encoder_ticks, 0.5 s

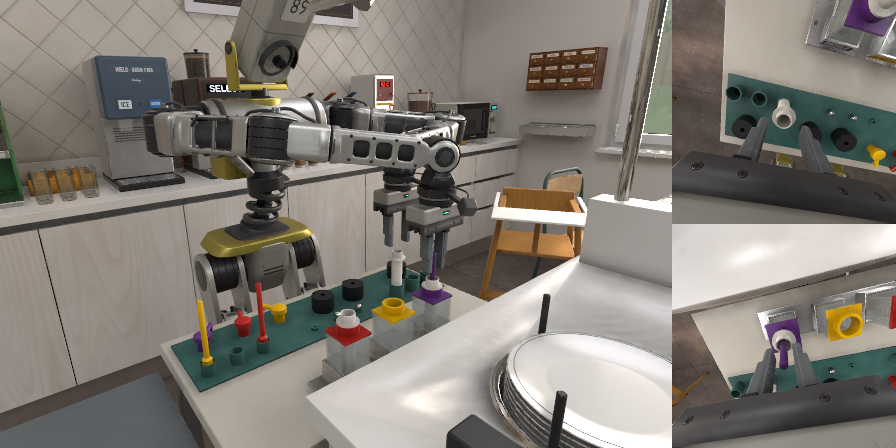R joints 90 -16 -101 45 -82 83 -121, 488 118 966, 0 0 -100, 2 -100 0, 25. L joints 80 57 -91 132 80 -87 76, 318 189 955, 0 0 -100, 2 -100 0, 44. Torso joints 459. Base. Camera 977 -457 1279, -78 56 -30, 59 81 -2
3072,1866,904,2559,1112,2988,674,25,2960,2698,1017,3551,2957,1058,2916,44,459,0,0,2048

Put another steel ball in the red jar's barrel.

3130,1924,925,2686,1135,3014,739,30,2959,2698,1017,3551,2957,1058,2916,44,459,0,0,2048
